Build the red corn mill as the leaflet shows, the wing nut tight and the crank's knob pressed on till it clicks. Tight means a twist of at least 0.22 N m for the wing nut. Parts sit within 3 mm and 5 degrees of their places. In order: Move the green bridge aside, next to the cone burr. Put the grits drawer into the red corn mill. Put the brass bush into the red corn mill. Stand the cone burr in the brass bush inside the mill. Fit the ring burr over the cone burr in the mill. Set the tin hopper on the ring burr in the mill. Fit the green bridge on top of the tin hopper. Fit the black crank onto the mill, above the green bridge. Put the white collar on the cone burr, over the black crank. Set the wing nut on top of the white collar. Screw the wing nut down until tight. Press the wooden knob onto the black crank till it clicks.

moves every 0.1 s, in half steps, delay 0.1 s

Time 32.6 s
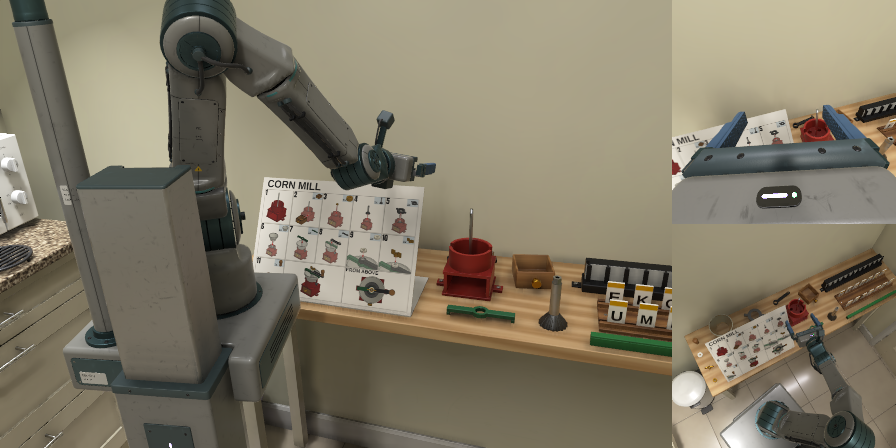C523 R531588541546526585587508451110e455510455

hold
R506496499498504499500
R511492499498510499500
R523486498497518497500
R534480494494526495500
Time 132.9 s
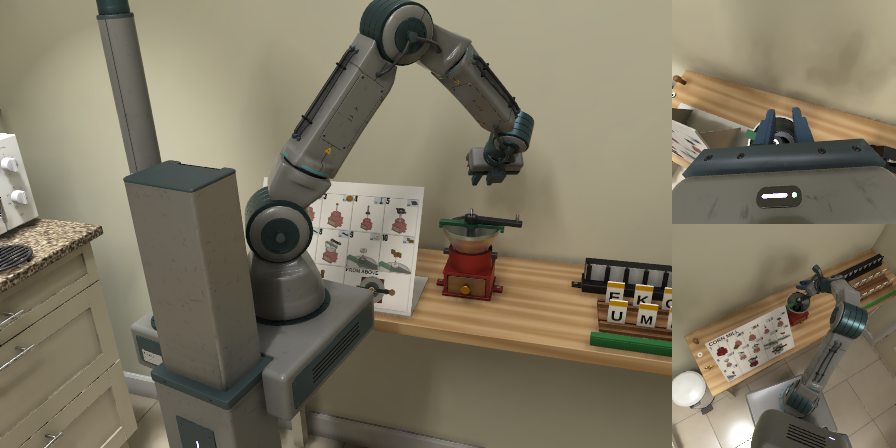C523 R579613574492569572600506505024e523517500

R415488574501522503500
R413492574499522504500
R410494571499520504526
R408496570499518504500
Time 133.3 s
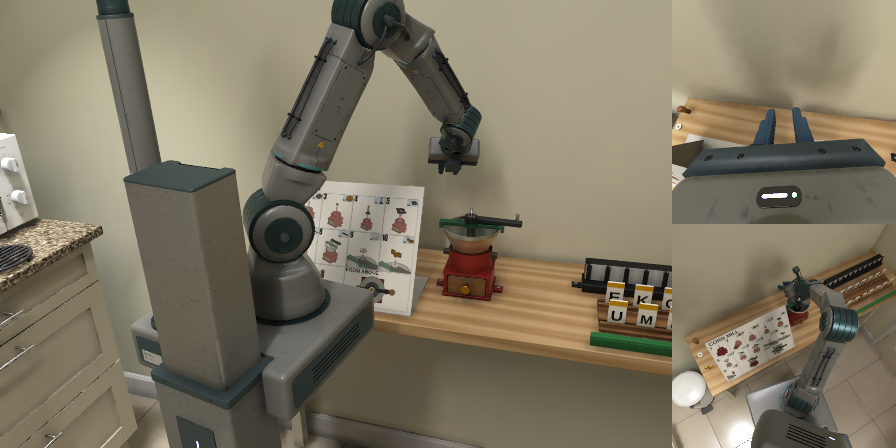C523 R561610592504568573599508487024e512511504

R407500567497516503500
R408502566495516502500
R405504562493514502500
R403506560493512502500e460498541
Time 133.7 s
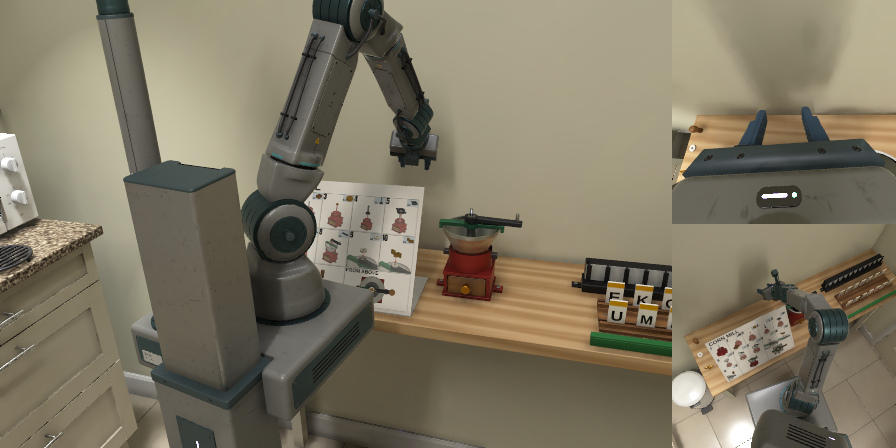C523 R545610604510569571597510476050e504509509

R402510557490510503500
R405512554490510503500
R406512552490510503500
R401512553490510503500
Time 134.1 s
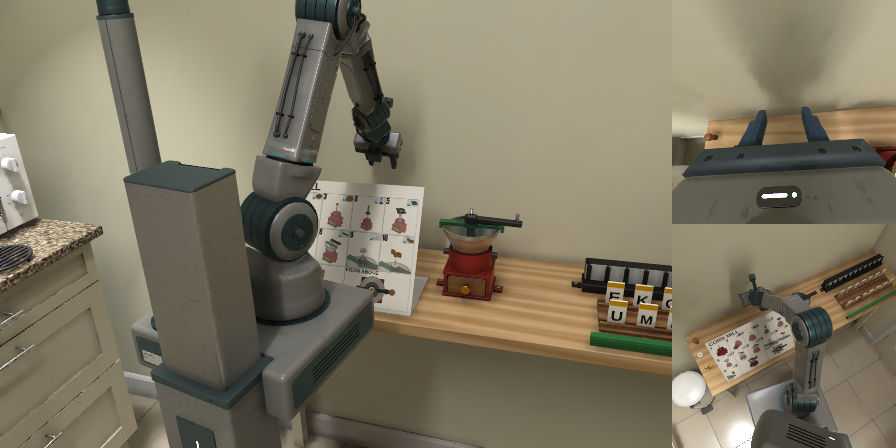C523 R524612617516574566594510467050e495509518

R398514552489508502500
R398516552487506502500e453514550
R395520548486506504500
R393524546486506504500
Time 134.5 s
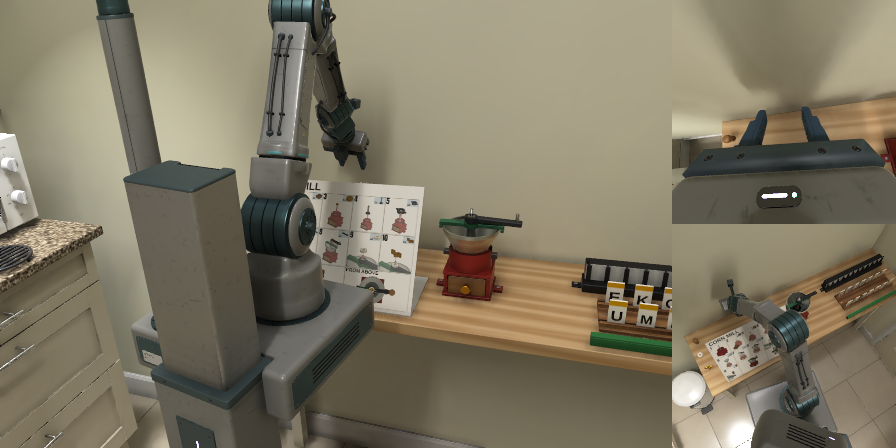C523 R507614627518578560592509461050e483510529

R394526544488508504500
R396528543489510502500
R396532538489510502500
R398538533489512501500
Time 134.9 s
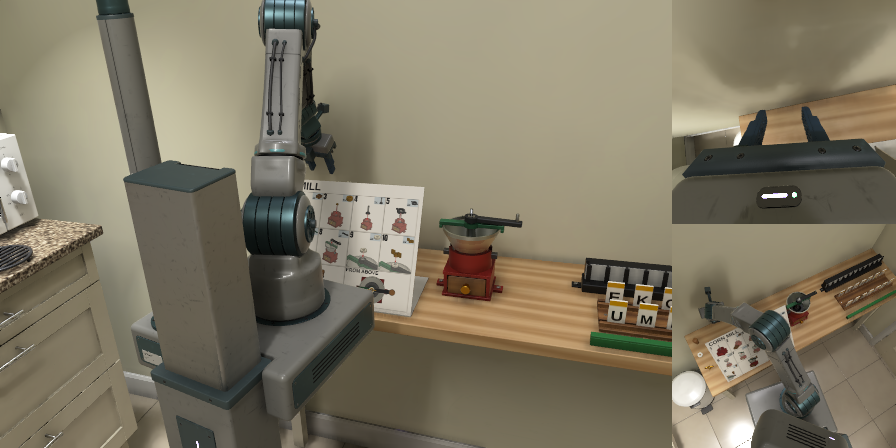C523 R483620638519584551589507454050e475516540

R400544527491516501500
R400552521494518500500
R404560514494522500500
R410568503497524497500e415554543
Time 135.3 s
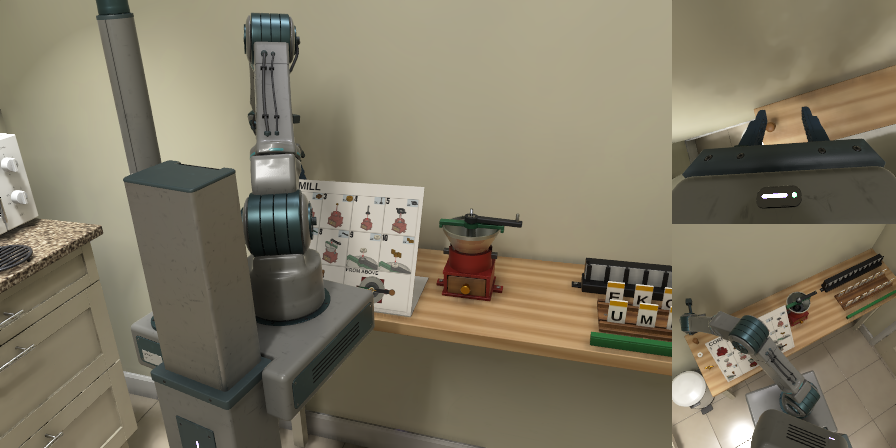C523 R463628644523587543583505445050e465524551

R418574491499528496500e408556534
R427582477503532492500
R444588466505536491500
R460590457506536489500
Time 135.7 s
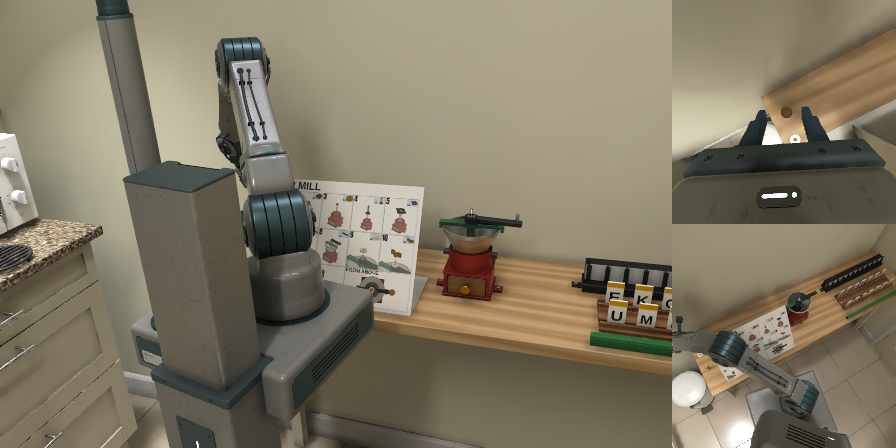C523 R446643643533587536571502430050e447535559

R473588449506536487500
R483584444507534486500
R493572447507530486500
R498552457506522489500
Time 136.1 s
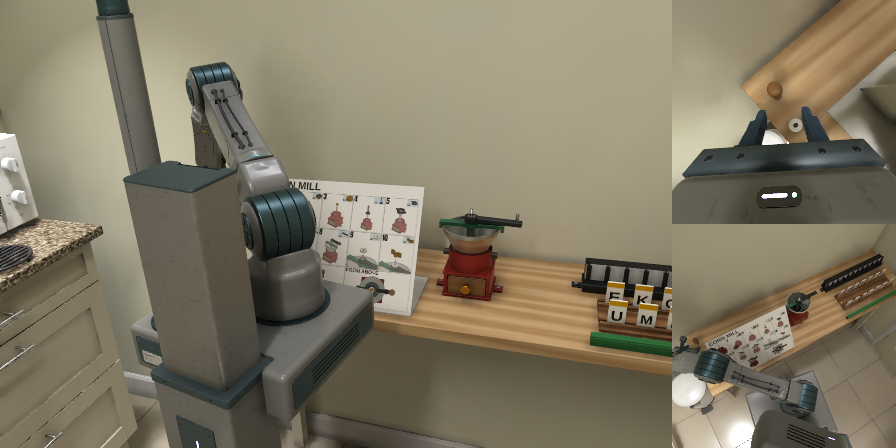C523 R439661634549582530552500414050e430548561

R501532473503514492500
R503516486
hold
hold
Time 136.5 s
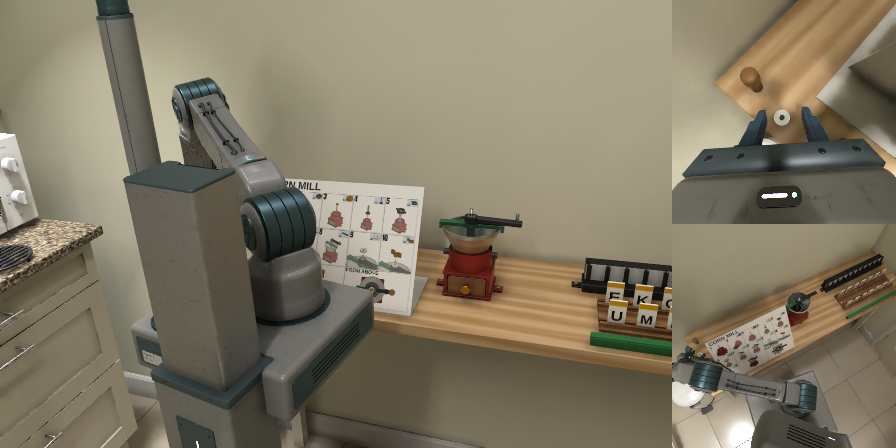C523 R439669628556578526542500409050e424554561

hold
R502514507
R504530512499502502500
R506540513
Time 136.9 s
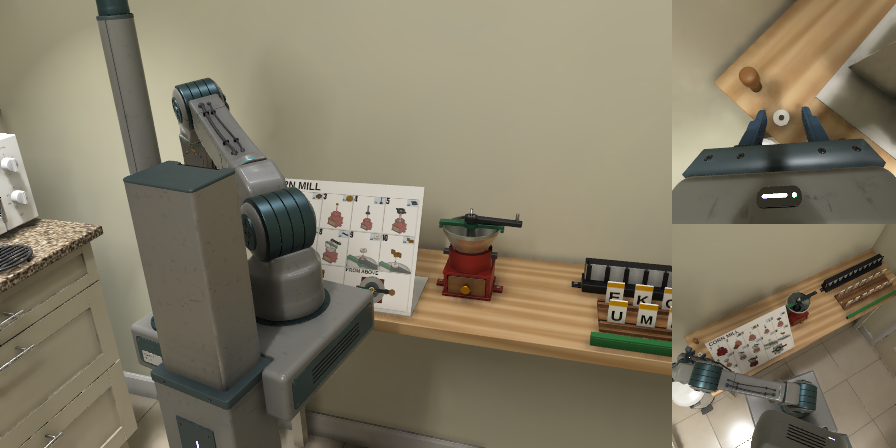C523 R439670628556578526542500409050e424555561

R508536509
R505522504502500501500
hold
hold
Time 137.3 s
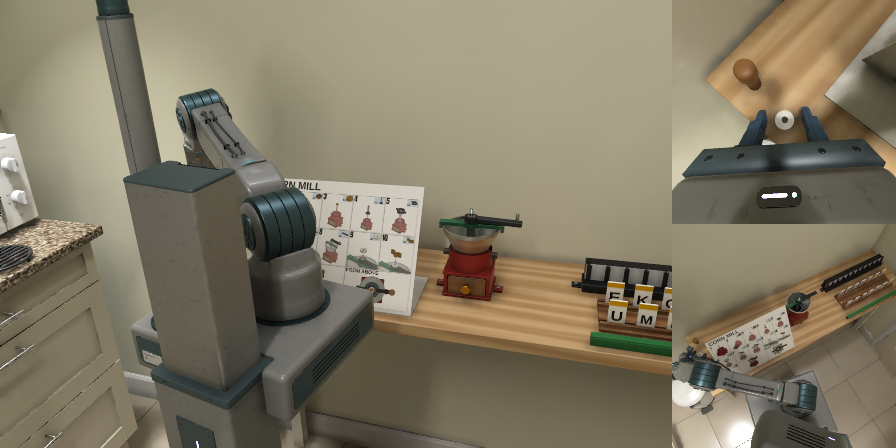C523 R440676630556579525541500409050e424561564

hold
R500502500500500500460
R500502500500500500460
R502502501500500500468
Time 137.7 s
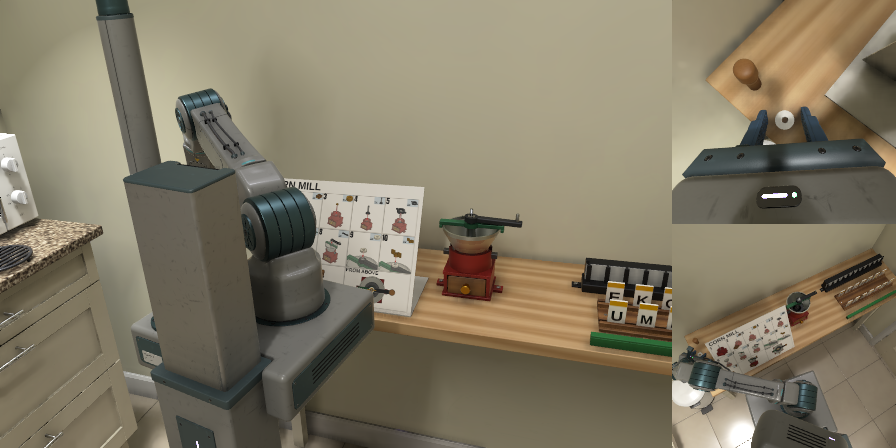C523 R440676630556579525541500409032e424561564

hold
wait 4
R502484501
R499464504497498503500
R491438520494492511500
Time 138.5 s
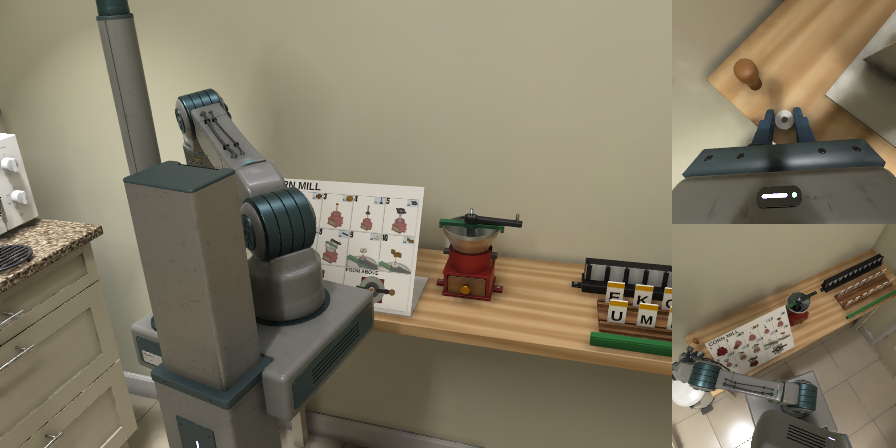C523 R440676630556579525541500409027e424560564

R485424533490486516500e549444498
R489410543487480521500e568438498
R498404542484476522500
R522400535485474520500
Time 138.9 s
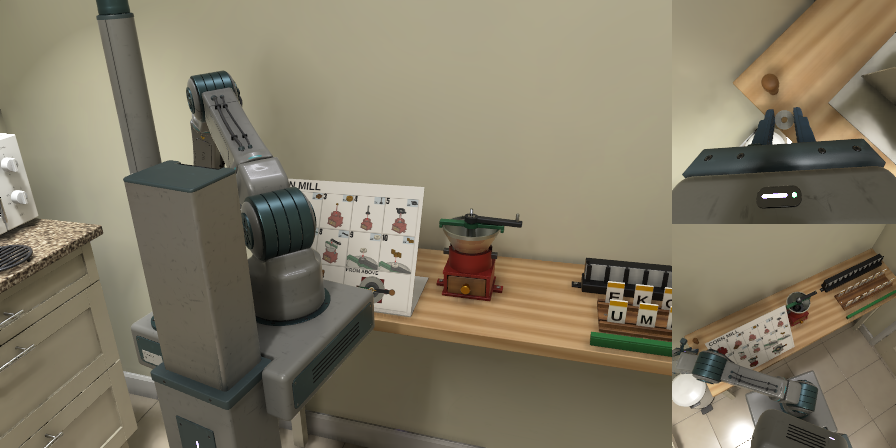C523 R438664634548584525547499412027e433549563

R542402525488474515500
R564412509492476510500
R578422499497478508500
R592436489501482503500
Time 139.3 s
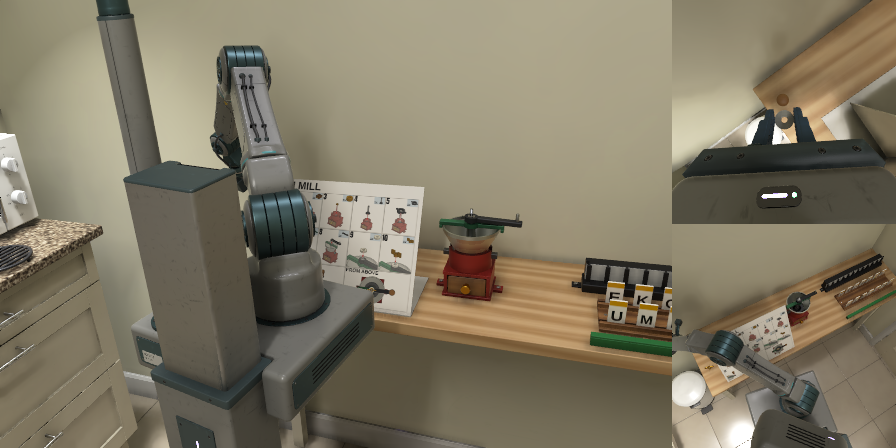C523 R444644641534591524562498422027e451536560

R599444483504484499500
R601454478505484498500
R604460474508486496500
R608466469508488496500
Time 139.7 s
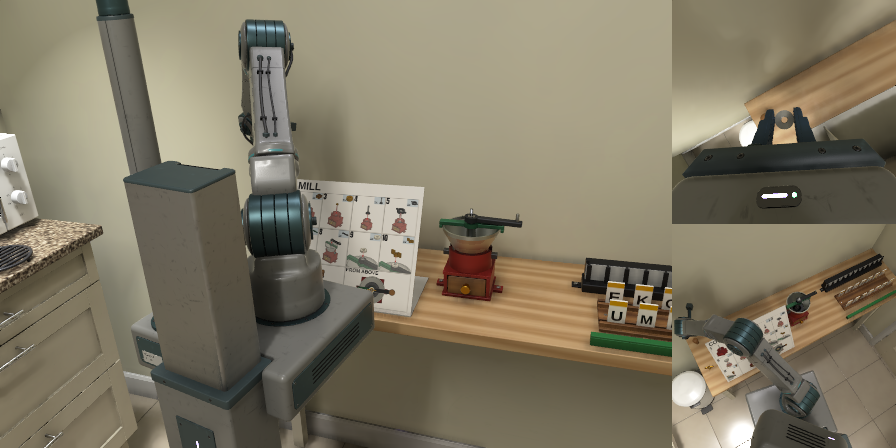C523 R464630637529591530573500432027e464525551

R608470467510490495500
R608472467511490493500
R609476466513490494500e523468453
R610480464513490494500
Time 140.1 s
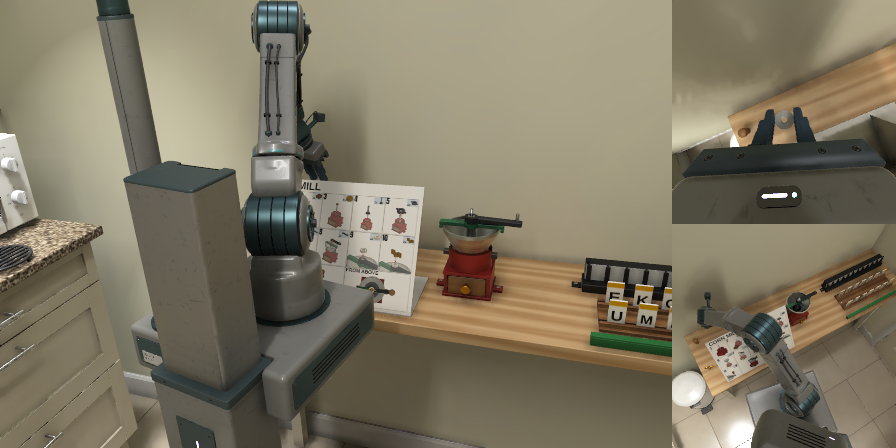C523 R486624631529588538578502438027e473516541

R608482463513492494500
R607482461513492494500
R607482459513492494500
R608484457513492494500
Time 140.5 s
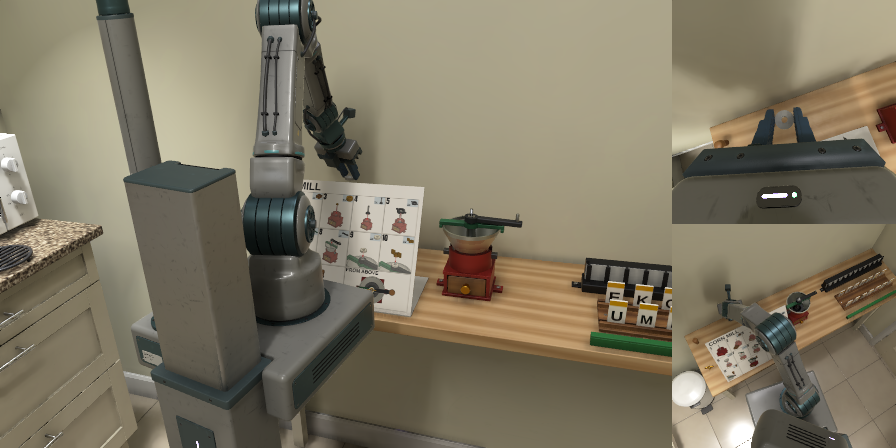C523 R507620623529583548582503443027e477511532

R605486454513492494500
R604486451510490495500
R600486448510490495500
R602488442508492494500
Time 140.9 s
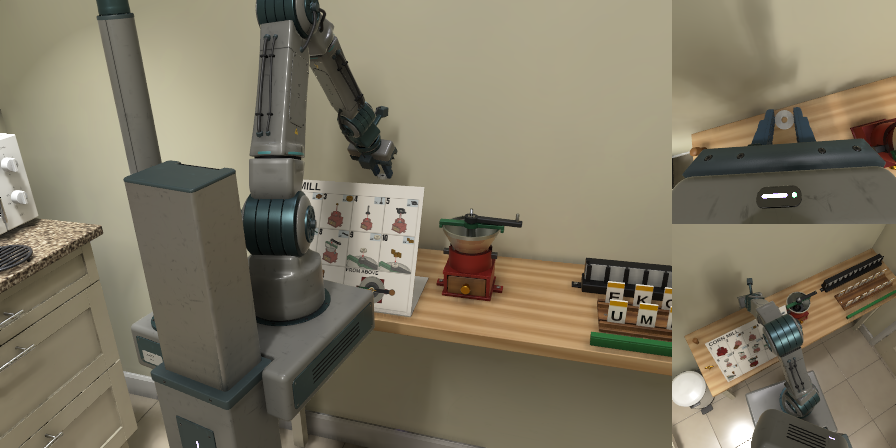C523 R526618614529578555585505448027e479509528

R597492438508492496500
R594494435506492496500
R592498428505490498500
R586502422503490497500
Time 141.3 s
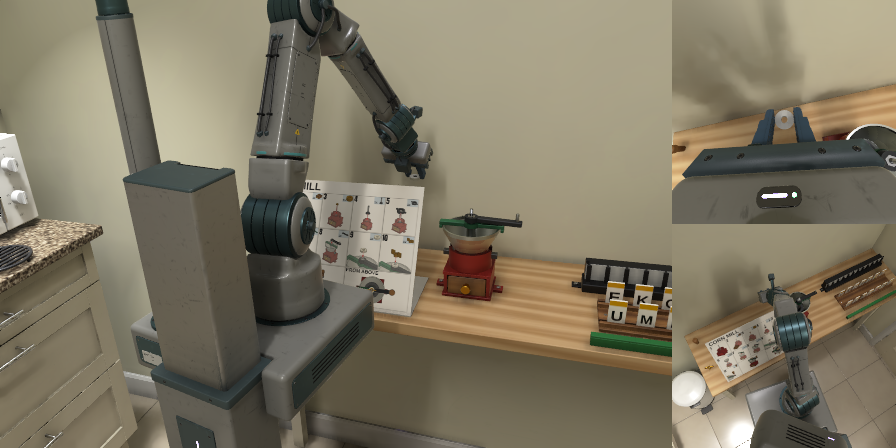C523 R548615600527574562589505455027e486509525

R577504417499492497500
R569510410496492499500
R560514404494492500500
R547520400490494499500
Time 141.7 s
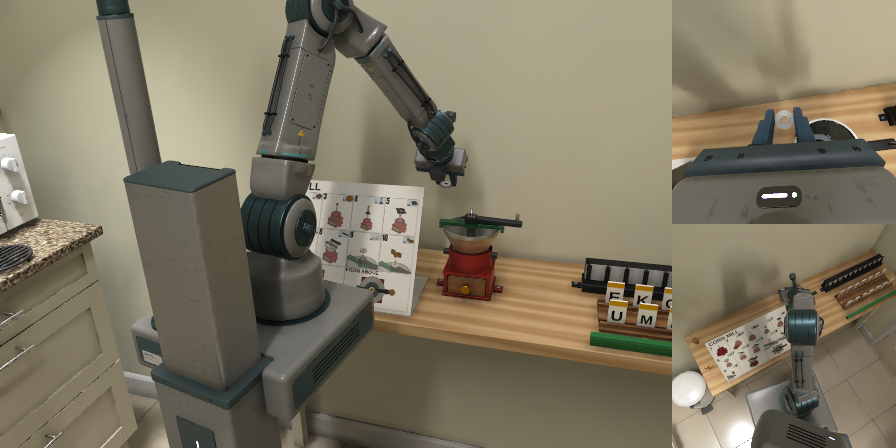C523 R563616584524573564592504461027e494510522

R533520404487496500500
R518518424487496500500
R510514446490498499500
R503510473494498500500
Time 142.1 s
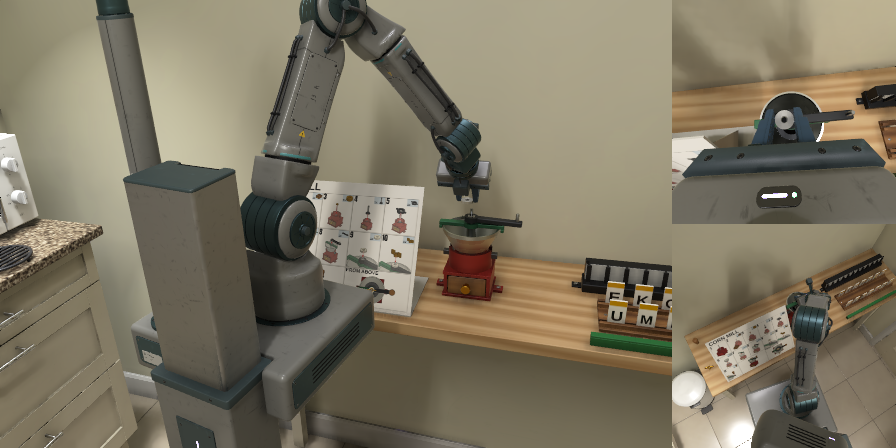C523 R570620565522578559593501464027e499510519

hold
hold
R500500500
hold
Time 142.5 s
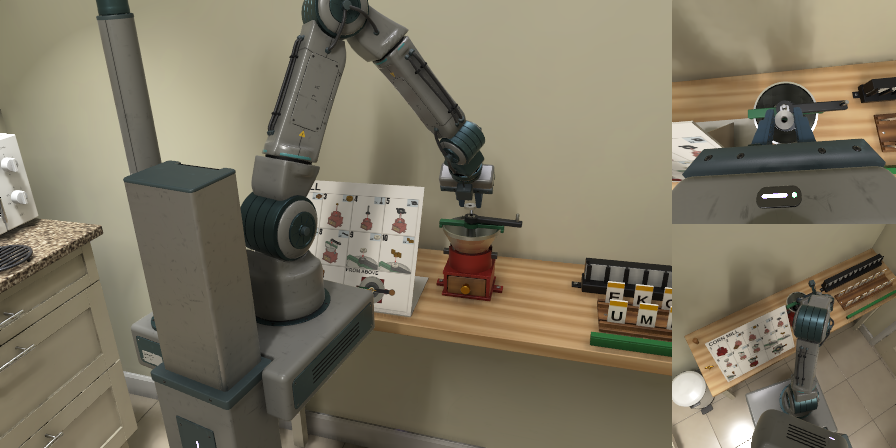C523 R571621561521579557594500465027e499510518

R502500505
R507502517
R510506527501500498500
R509508529
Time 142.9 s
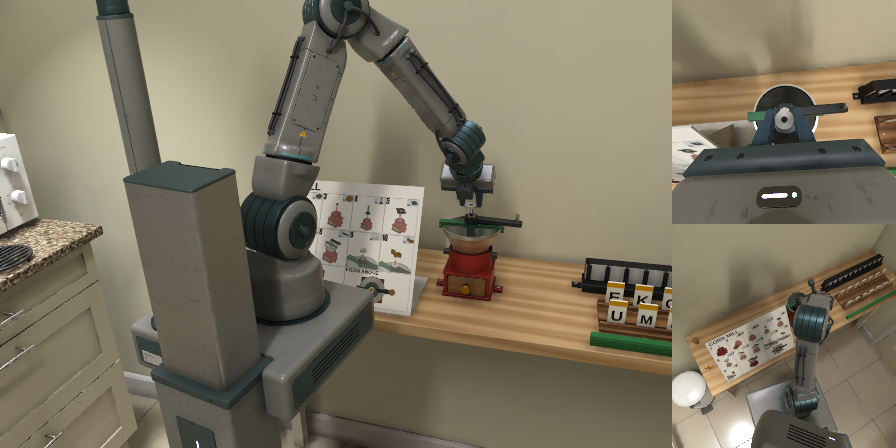C523 R571622562521579557594500465027e500511519

R507508522
R504510512502500501500
R501514503
R501518498
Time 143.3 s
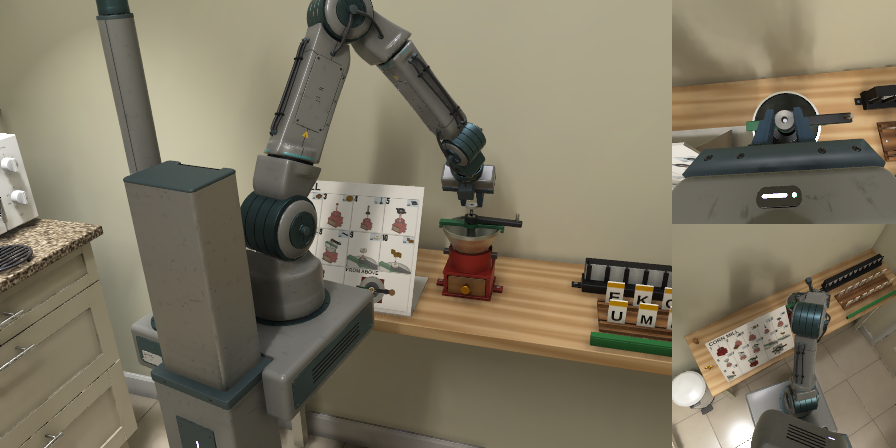C523 R573623567522579558594500465027e502512522

R498520499
R500522500
R500518500
R500510500
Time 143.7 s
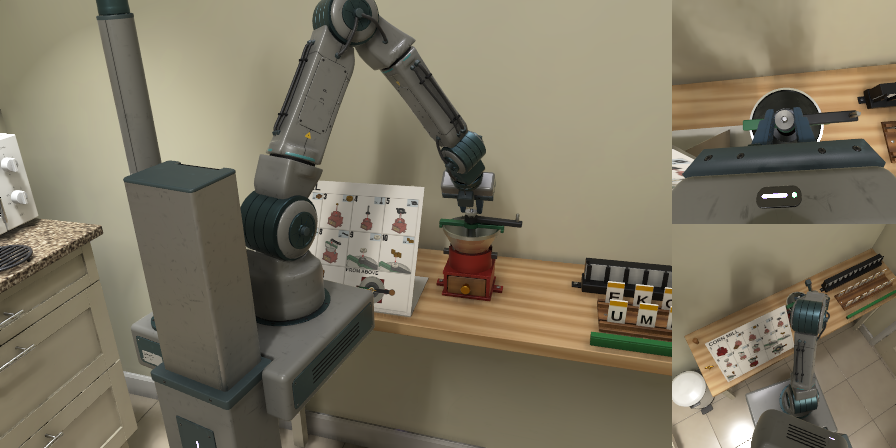C523 R573627567522579558594500465027e504514524

hold
hold
hold
R500500500500500500511
hold
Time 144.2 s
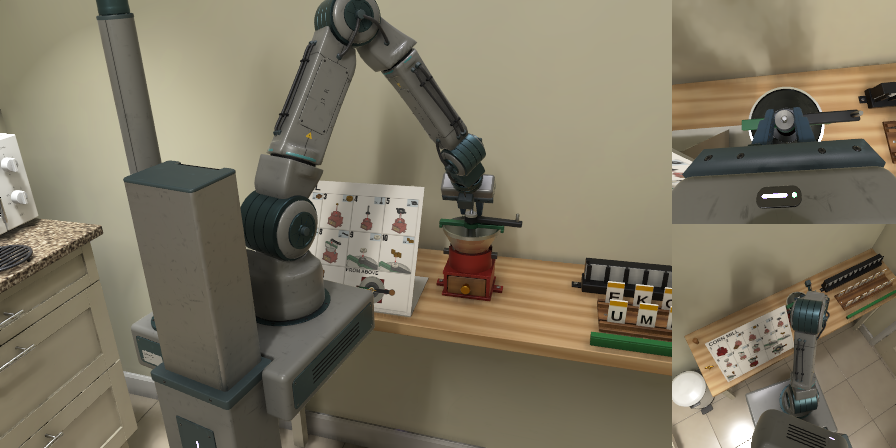C523 R573629567522578558594500465027e505515525

hold
hold
R498492493
R495478484
R493464478500502500500
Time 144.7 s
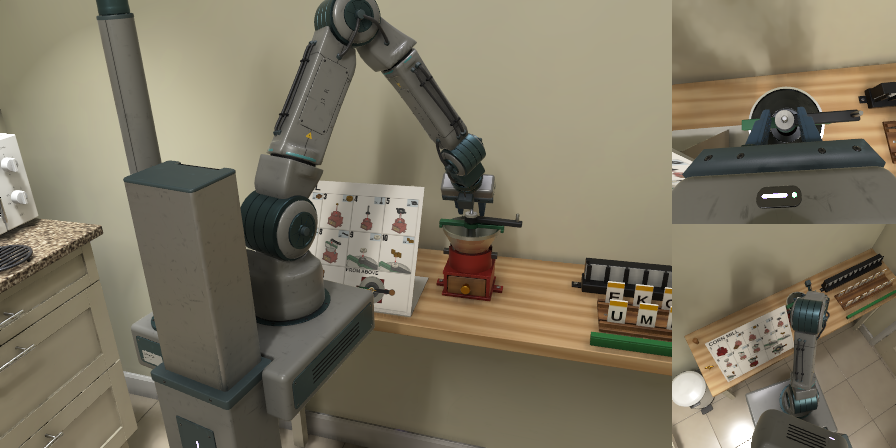C523 R573628567522579558594500465038e504514524

R491458482501506498500
R496460501501512498500
R502466524501520498500
R505472548501528496500
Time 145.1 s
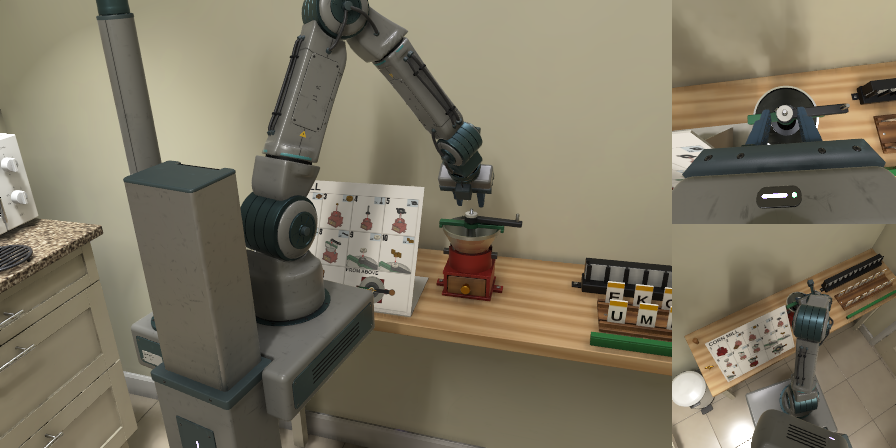C523 R571621564525578557592499461038e499510519

R501472564502534494500
R495468570502538494500
R485466573502540494500
R477468568501536496500
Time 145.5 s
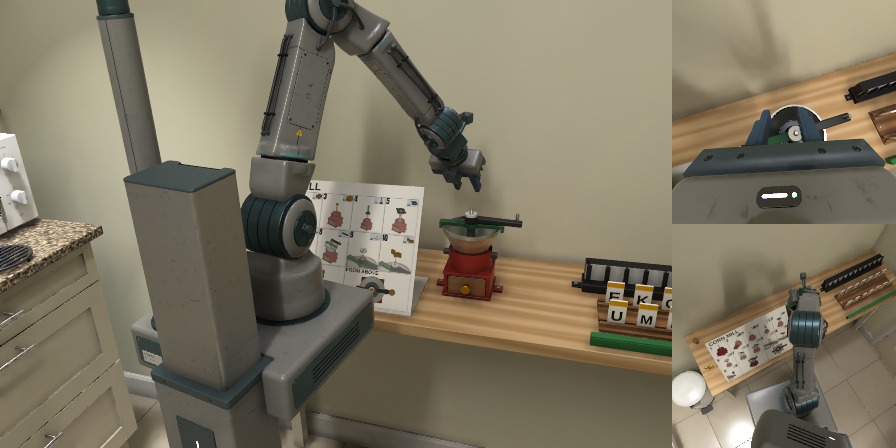C523 R572615575539577551581497442038e492508519

R471474560503530497500e481496500
R472476552503526497500e502496488
R466478550503526497503e506498489
R448474558503528497500
